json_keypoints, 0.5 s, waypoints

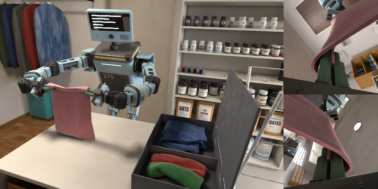R 654 -110 1119, 0 100 9, -74 -6 67, 3. L 656 97 1131, 3 -99 12, 73 -6 -68, 3. Base. Camera 1450 672 1467, -89 -28 -35, -32 95 4
{"right": {"points": [654.6, -229.3, 1108.5, 662.5, -109.0, 1111.7, 645.6, -110.5, 1127.0]}, "left": {"points": [652.9, 216.0, 1116.8, 664.7, 96.2, 1122.9, 647.9, 97.6, 1138.4]}, "base": [0.0, 0.0, 0.000]}

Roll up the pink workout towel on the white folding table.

{"right": {"points": [654.5, -228.8, 1086.4, 658.7, -108.5, 1090.1, 649.3, -110.4, 1107.7]}, "left": {"points": [653.2, 215.4, 1095.3, 661.4, 95.4, 1101.2, 651.8, 97.4, 1119.3]}}
